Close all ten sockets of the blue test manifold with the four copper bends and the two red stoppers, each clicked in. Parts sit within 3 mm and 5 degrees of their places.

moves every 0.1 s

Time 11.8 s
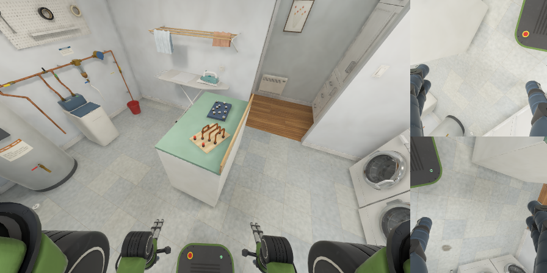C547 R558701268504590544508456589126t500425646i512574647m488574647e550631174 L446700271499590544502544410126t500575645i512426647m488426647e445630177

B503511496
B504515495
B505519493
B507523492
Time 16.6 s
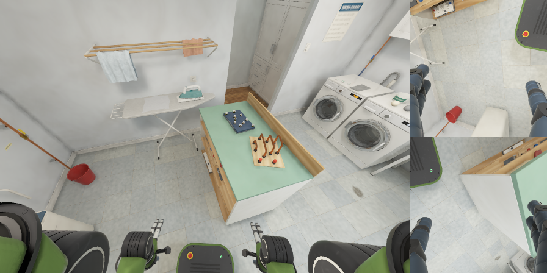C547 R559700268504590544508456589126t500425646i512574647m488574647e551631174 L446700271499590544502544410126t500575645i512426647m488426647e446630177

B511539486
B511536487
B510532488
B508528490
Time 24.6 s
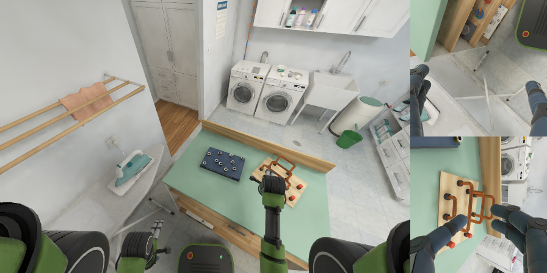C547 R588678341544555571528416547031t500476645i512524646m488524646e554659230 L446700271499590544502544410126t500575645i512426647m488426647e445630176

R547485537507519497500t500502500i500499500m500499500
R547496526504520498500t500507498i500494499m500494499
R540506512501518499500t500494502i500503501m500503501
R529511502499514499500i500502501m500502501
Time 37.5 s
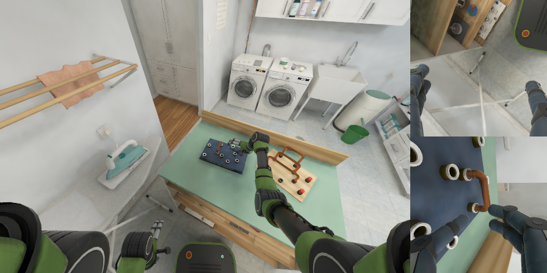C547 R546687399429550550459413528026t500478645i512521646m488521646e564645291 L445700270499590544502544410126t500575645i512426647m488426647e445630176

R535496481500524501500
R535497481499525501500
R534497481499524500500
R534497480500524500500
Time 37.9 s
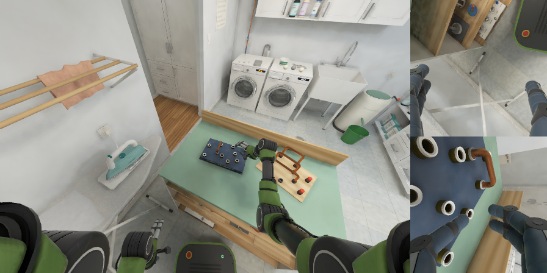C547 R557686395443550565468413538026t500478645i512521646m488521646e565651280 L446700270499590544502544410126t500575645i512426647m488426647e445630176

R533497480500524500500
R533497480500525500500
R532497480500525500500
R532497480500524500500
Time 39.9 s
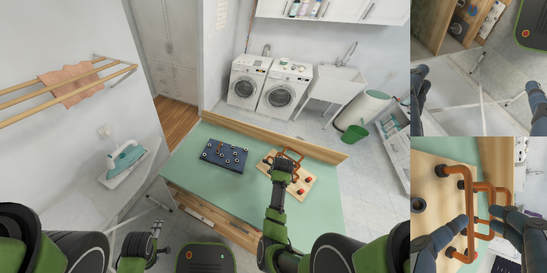C547 R615682363557550565533413538027t500478645i512521646m488521646e561659254 L446700271499590544502544410126t500575645i512426647m488426647e445630176

R517498489500513499500
R510498493500508499500
hold
hold
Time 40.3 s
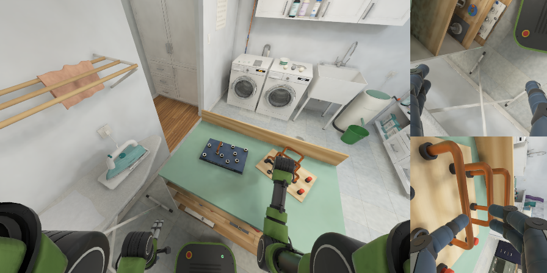C547 R620681360564550558537413534027t500478645i512521646m488521646e561659255 L445700270499590544502544410126t500575645i512426647m488426647e445630176

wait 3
R499500500
hold
R499500500
hold
hold
R501508501
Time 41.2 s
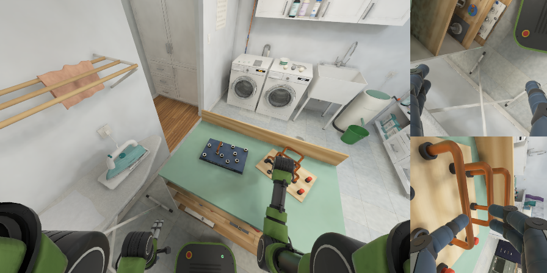C547 R620681360565550558537413533027t500478645i512521646m488521646e561659255 L445700270499590544502544410126t500575645i512426647m488426647e445630176

R503517503500501501500
R506524506
R509525508
R511520509
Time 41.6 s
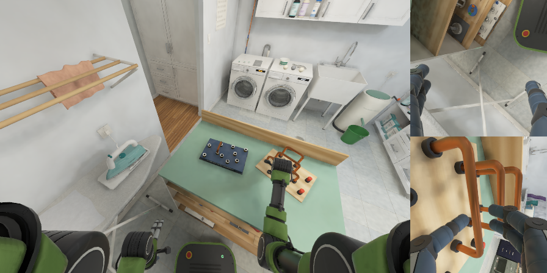C547 R622689362565550557538413533027t500478645i512521646m488521646e562659256 L446700270499590544502544410126t500575645i512426647m488426647e445630176

R510514508
R507507506
hold
hold
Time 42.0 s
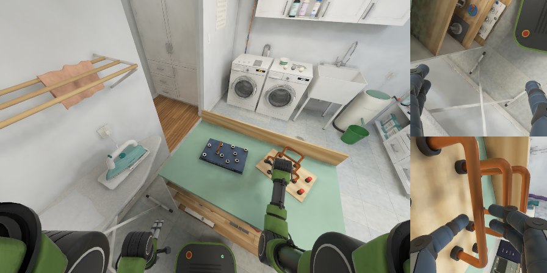C547 R624692364565550557538414533027t500478645i512521646m488521646e563658258 L445700270499590544502544410126t500575645i512426647m488426647e445630176

hold
Rt500504500i500496500m500496500
Rt500505500
Rt500505500i500496500m500496500
Rt500505500i500496500m500495500
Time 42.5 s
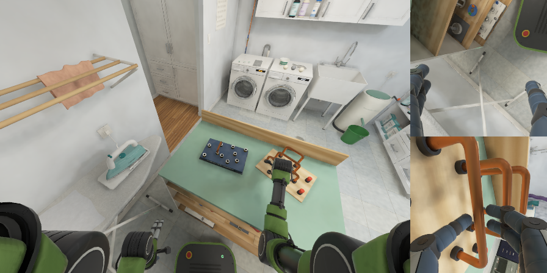C547 R624692364565550557538414533018t500483645i512518646m488518646e563658259 L445700270499590544502544410126t500575645i512426647m488426647e445630176

Rt500505500i500496500
Rt500505500i500496500m500495500
Rt500505500i500496500m500495500
Rt500501500i500499500m500499500
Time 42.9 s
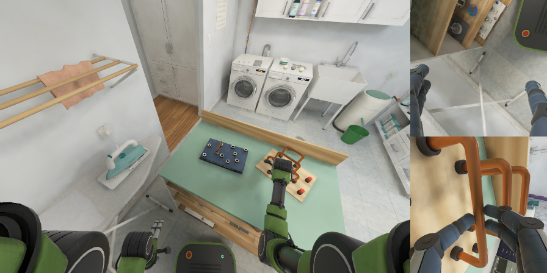C547 R624692364565550557538414533012t500486646i512515647m488515647e563658259 L445700270499590544502544410126t500575645i512426647m488426647e445630176

Rt500508496i500494497m500494497
Rt500516492i500488495m500488495
R500498499t500521489i500484493m500484493
R500491499
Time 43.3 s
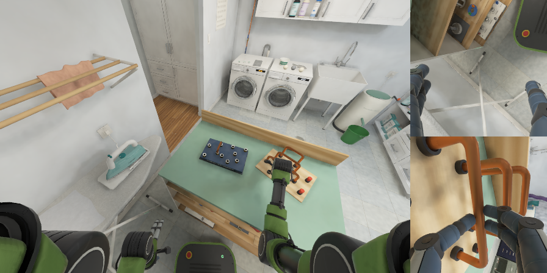C547 R624691364565550557538414533009t500488645i512514646m488514646e563658258 L445700270499590544502544410126t500575645i512426647m488426647e445630176

R499482499m500484493
R496471501
R489464504501499500500
R476463511501497500500
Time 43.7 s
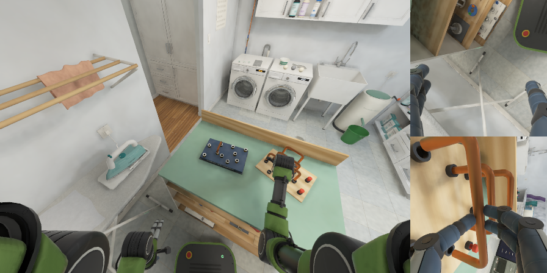C547 R623684364565550557538413533009t500488645i512514646m488514646e563658260 L445700270499590544502544410126t500575645i512426647m488426647e445630176

R462467517501495501500
R450473522501493501500
R444478524501492501500
R441482525501492501500
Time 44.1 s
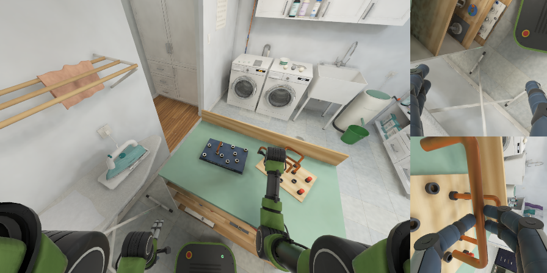C547 R606674372559550563536413535009t500488645i512514646m488514646e561657263 L445700270499590544502544410126t500575645i512426647m488426647e445630176

R440484526501492501500
R439486526501492501500
R439488525501492501500
R439489525501492501500
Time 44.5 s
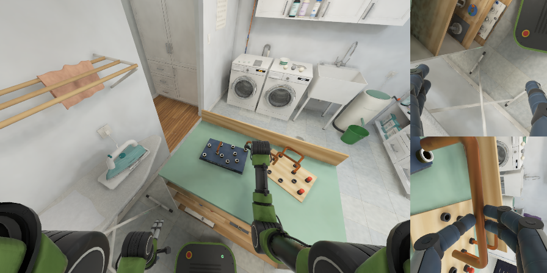C547 R586669381553550568534413537009t500488645i512514646m488514646e558656268 L446700270499590544502544410126t500575645i512426647m488426647e445630176

R439490524501491501500
R439491525501491501500
R438492524501491501500
R438494524501491501500
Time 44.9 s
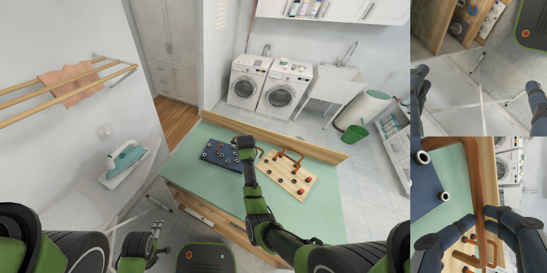C547 R566667390546550574530413539009t500488645i512514646m488514646e554654274 L446700270499590544502544410126t500575645i512426647m488426647e445630176

R438498524500491501500
R439504523500491500500
R440511522499491499500
R443519520499492498500
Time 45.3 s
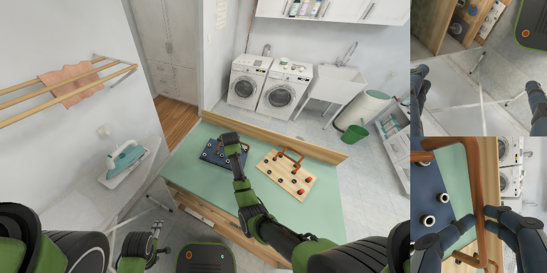C547 R545669398539550577526413543009t500488645i512514646m488514646e548651281 L446700270499590544502544410126t500575645i512426647m488426647e445630176

R449524517499492498500
R459523513499493498500
R470519509499495498500
R482511505499497499500
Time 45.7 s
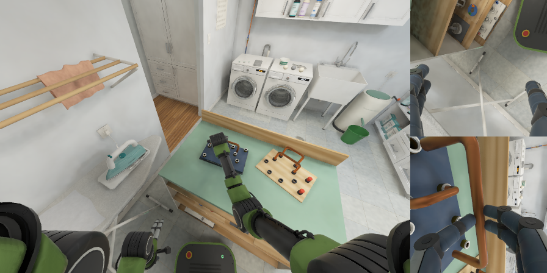C547 R532676403535550579521413545009t500488645i512514646m488514646e542648285 L446700270499590544502544410126t500575645i512426647m488426647e445630176

hold
hold
hold
hold
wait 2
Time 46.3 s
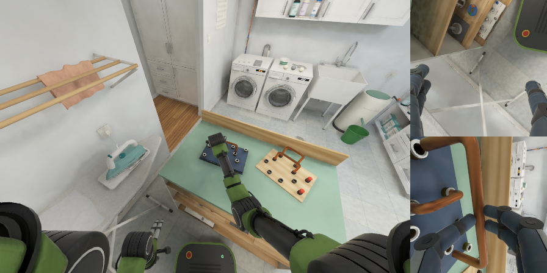C547 R531677403534550579520414546009t500488645i512514646m488514646e541647286 L446700270499590544502544410126t500575645i512426647m488426647e445630176

R501498499t500518491i500484493m500483492
hold
hold
R501499498
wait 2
R501503499502499499500
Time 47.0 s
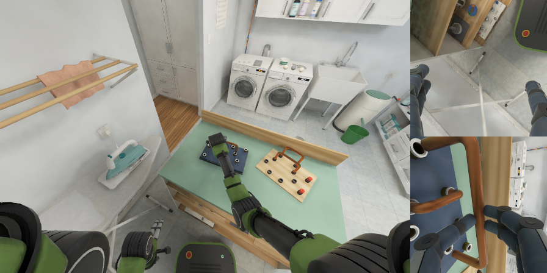C547 R531677403534550579520414546009t500488645i512514646m488514646e542647286 L446700270499590544502544410126t500575645i512426647m488426647e445630176

R500508499503499499500
R500512499
R500513499502500499500
R501513498
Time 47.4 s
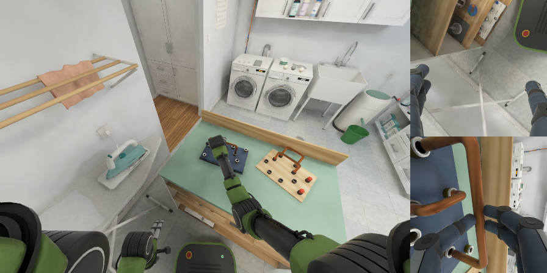C547 R531680403534548581519412544009t500488645i512514646m488514646e542648284 L446700270499590544502544410126t500575645i512426647m488426647e445630176

R501514498
R501513498
R500514499
R500514499
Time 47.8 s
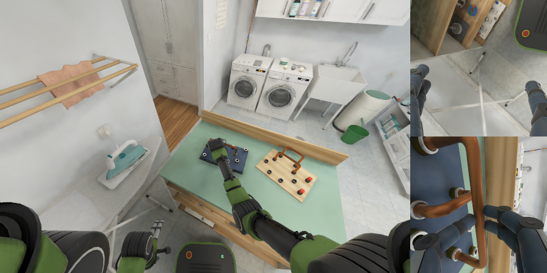C547 R531685403535547581518412544009t500488645i512514646m488513646e542649284 L446700270499590544502544410126t500575645i512426647m488426647e445630176

R500514499
R501514499
R501516499
Rt500515493i500481492m500480492
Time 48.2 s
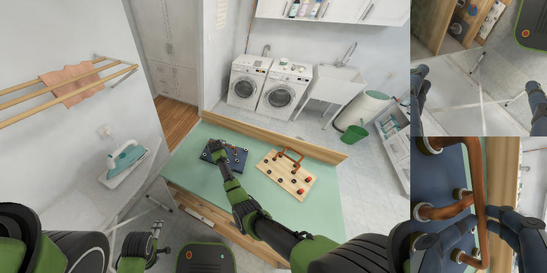C547 R531688404535546582518411542009t500491643i512516646m488517646e542649285 L446700271499590544502544410126t500575645i512426647m488426647e445630177

Rt500516492i500482494m500482494
R502508500
R502502500
R503497501
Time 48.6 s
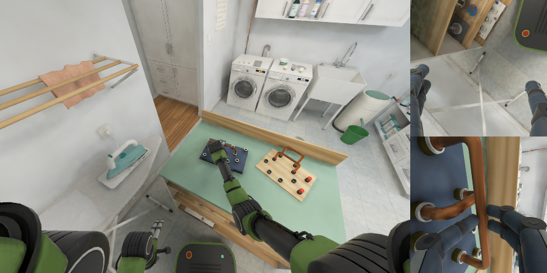C547 R531688404535546582518411542009t500492643i512517646m488517647e542649284 L446700271499590544502544410126t500575645i512426647m488426647e445630177

R503493502
R503493502
R502494502
Rt500519491i500486495m500486495
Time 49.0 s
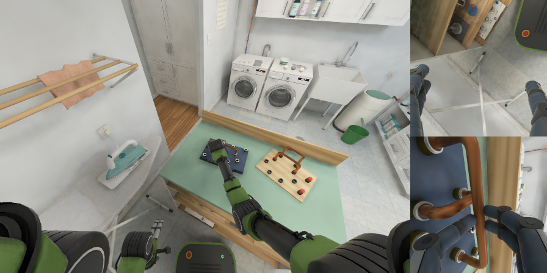C547 R531687403534547581518412544009t500488644i512514646m488514646e542649284 L446700270499590544502544410126t500575645i512426647m488426647e445630176

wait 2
R501498500t500510496i500493498m500493498
R501499499t500500499i500499500m500499500
R500498496t500499500i500501500m500501500
R499496493t500498500i500503500m500503500
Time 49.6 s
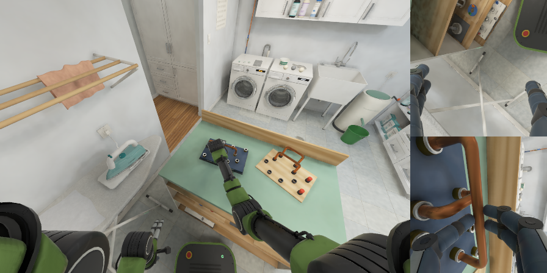C547 R531686403535547581519412544012t500486645i512514647m488514647e542649283 L446700270499590544502544410126t500575645i512426647m488426647e445630176

R496492485t500497500i500504500m500504500
R496487478t500493500i500506500m500506500
R509486473500502500500
R525487473500504500500t500495501
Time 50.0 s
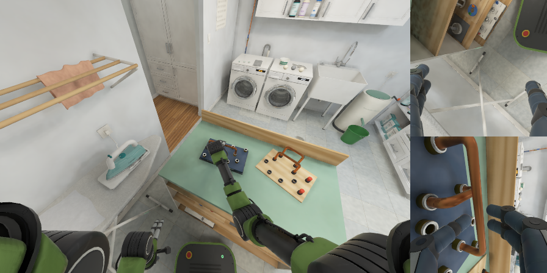C547 R530683397535547581519412543022t500480645i512520647m488520647e543651279 L446700270499590544502544410126t500575645i512426647m488426647e445630176

R545490476499506500500
R557492479499508500500m500501500
R565493481500509500500t500499500
R567495483500509500500
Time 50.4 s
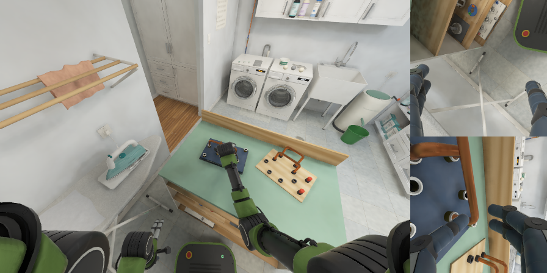C547 R547680390541548578522412543026t500478646i512521647m488521647e548654272 L446700270499590544502544410126t500575645i512426647m488426647e445630176

R568496483500509500500
R568496484500509500500
R568496484500509500500
R568495485500509500500
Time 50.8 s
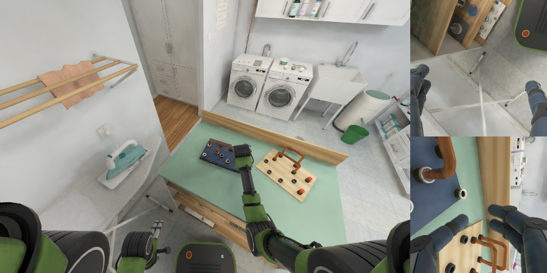C547 R567679385547548574526413541027t500477645i512521647m488521647e554656267 L446700270499590544502544410126t500575645i512426647m488426647e445630176

R568496485499509500500
R568496485499509500500
R568496484499509500500
R568495484500509500500
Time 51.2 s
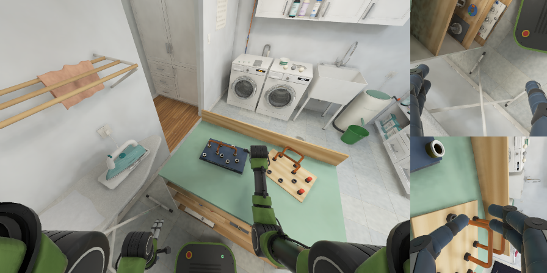C547 R589678380554549568531413539027t500477645i512521647m488521647e559657266 L446700270499590544502544410126t500575645i512426647m488426647e445630176

R567495483500509500500
R567495483500509500500
R565496484500508500500
R562496485500508500500
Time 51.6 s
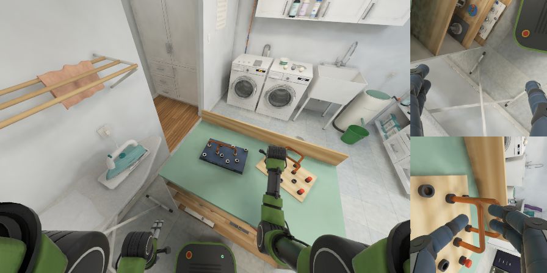C547 R615677375561550562535413535027t500477645i512521647m488521647e563656266 L446700270499590544502544410126t500575645i512426647m488426647e445630176

R551496487500507500500
R538497490
R522498493500503500500
hold
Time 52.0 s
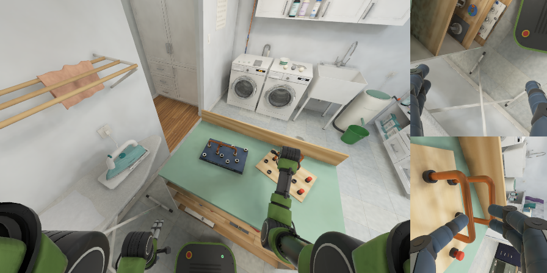C547 R629676371564550558537413533027t500477645i512521647m488521647e567655268 L445700270499590544502544410126t500575645i512426647m488426647e445630176

R503498498
hold
R500499499
hold
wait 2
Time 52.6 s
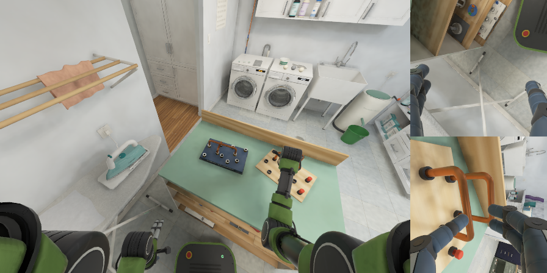C547 R630676371564550558538413533027t500477645i512521647m488521647e567655268 L445700270499590544502544410126t500575645i512426647m488426647e445630176

R499500499
R498500499
hold
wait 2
R501507501
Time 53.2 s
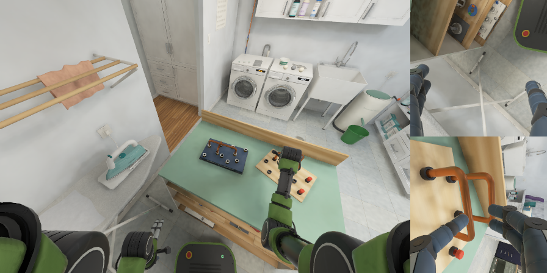C547 R630676371564550558538413533027t500477645i512521647m488521647e567655268 L445700270499590544502544410126t500575645i512426647m488426647e445630176

R504515503
R507522506499501499500
R510523509
R511519509
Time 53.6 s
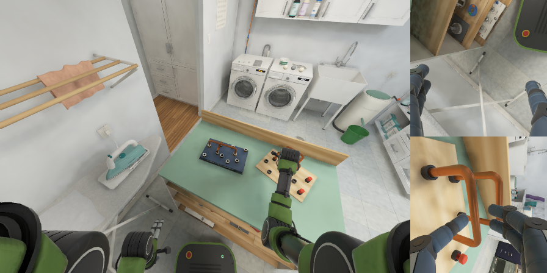C547 R632681372565550557537413533027t500477645i512521647m488521647e568655269 L445700270499590544502544410126t500575645i512426647m488426647e445630176

R510513508
R506506505
R503502502
hold
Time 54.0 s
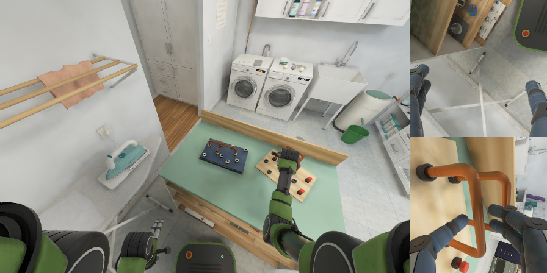C547 R635686375565550557537413533027t500477645i512521647m488521647e569654271 L445700270499590544502544410126t500575645i512426647m488426647e445630176

hold
hold
Rt500505500i500495500m500495500
hold
Ri500495500m500495500
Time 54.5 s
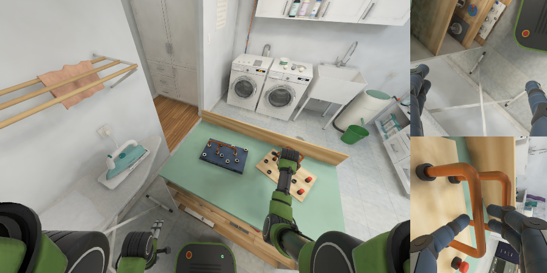C547 R635686375565550557537413533021t500481645i512518647m488518647e569654271 L445700270499590544502544410126t500575645i512426647m488426647e445630176

Rt500505500i500495500m500494500
Rt500505500i500495500m500494500
Rt500505500i500495500m500494500
Rt500501500i500499500m500499500
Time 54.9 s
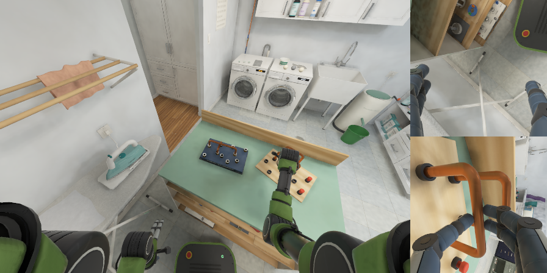C547 R635686375565550557537413533012t500485646i512514647m488514648e569654271 L445700270499590544502544410126t500575645i512426647m488426647e445630176

Rt500508497i500494497m500493497
Rt500515492i500488494m500487494
Rt500521489i500483492m500483492
R499495500i500484493
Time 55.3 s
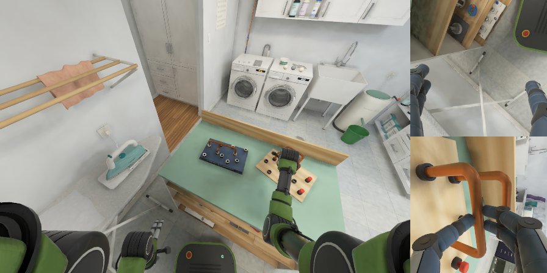C547 R635686375565550557537413533009t500487644i512513646m488512646e569654271 L445700270499590544502544410126t500575645i512426647m488426647e445630176

R499486500t500519491
R497476500500498500500
R494467501501496500500
R487465503500491500500
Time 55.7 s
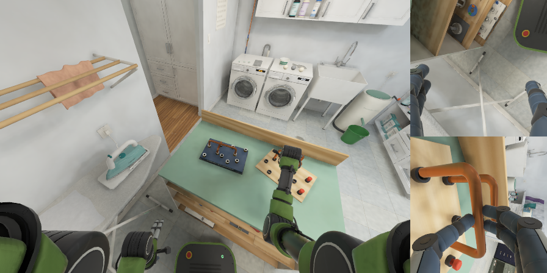C547 R634678375564550559536413534009t500487644i512513646m488512646e570654272 L445700270499590544502544410126t500575645i512426647m488426647e445630176

R479470506500485500500
R472478508500480500500
R468486509500477500500
R466490509500476500500
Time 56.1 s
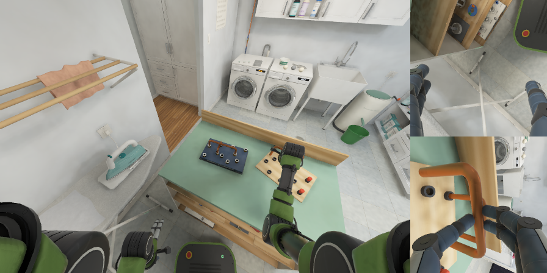C547 R624671378549550571528413542009t500487644i512513646m488512646e569654271 L445700270499590544502544410126t500575645i512426647m488426647e445630176

R465493509500476500500
R465494509500476500500
R465495509500476500500
R466496509500476499500
